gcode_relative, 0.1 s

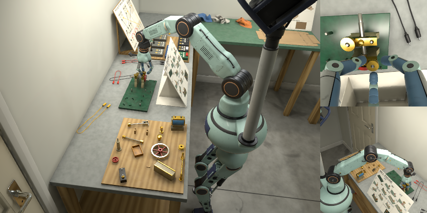R 517 -335 969, 1 0 -100, -58 -82 0, 33, tips 0 -24 147, 21 12 146, -22 13 147. Base. Camera 263 1046 1853, 8 -76 -65, -99 -12 3

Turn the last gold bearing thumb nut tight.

G91 G1 X0.0 Y0.0 Z0.0 A0.0 B-0.2 C0.2 S33.1
